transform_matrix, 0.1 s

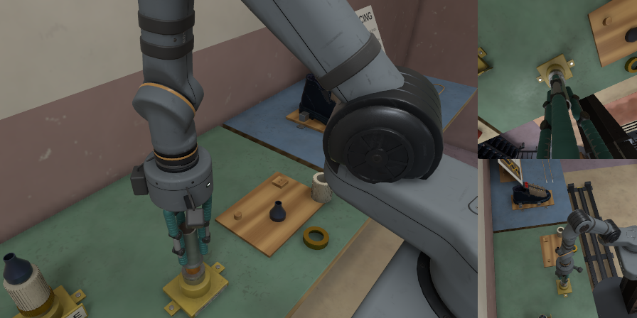R 468 61 123, 1 0 -100, 27 -96 0, 32. Camera 110 302 620, 56 -59 -58, -74 -68 -2
matrix: 0.963 0.270 0.014 0.468 0.270 -0.963 0.002 0.061 0.014 0.002 -1.000 0.123; gripper: 0.032

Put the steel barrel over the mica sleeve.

matrix: 0.962 0.271 0.018 0.467 0.271 -0.963 0.004 0.061 0.019 0.002 -1.000 0.103; gripper: 0.023
